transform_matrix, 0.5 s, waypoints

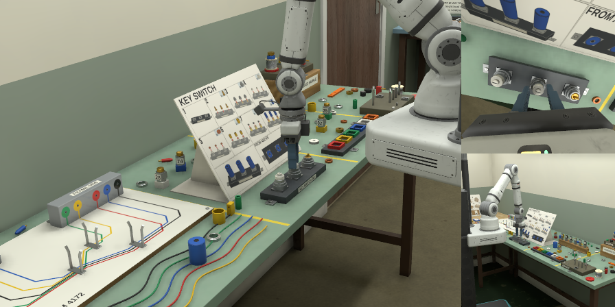R 373 207 67, -1 -1 -100, 53 -85 0, 35. Base. Camera -633 1400 683, 68 -65 -35, -71 -71 -6
matrix: 0.846 0.533 -0.009 0.373 0.533 -0.846 -0.005 0.207 -0.010 -0.001 -1.000 0.067; gripper: 0.035
base: 0.000 0.000 0.000

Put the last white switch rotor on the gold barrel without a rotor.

matrix: 0.904 0.428 -0.005 0.405 0.428 -0.904 -0.006 0.145 -0.007 0.003 -1.000 0.098
